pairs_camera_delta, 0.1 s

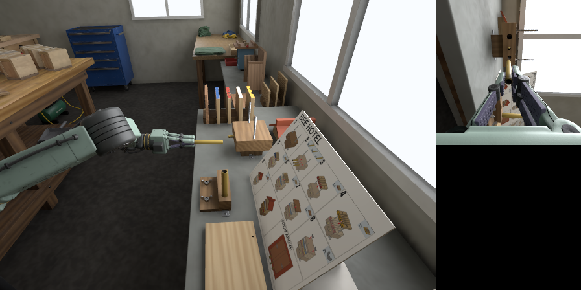R -110 -12 890, 100 1 5, 3 -83 -56, 11. Base. Camera 568, -2 -83 -56

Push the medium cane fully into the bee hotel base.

position x=+16 y=+2 z=+9 rotation rx=-0.1 ry=+1.2 rz=-2.5 grip=-11
